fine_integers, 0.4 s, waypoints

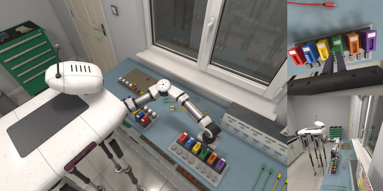R 506 -497 115, 0 1 -100, -1 -100 -1, 11. Base. Camera 6 -587 1127, 43 51 -75, 67 -73 -10
50588,-49655,11478,-31298,178,25,1080,0,0,0

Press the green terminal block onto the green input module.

50198,-50789,10948,-31368,180,18,38,1,13,1
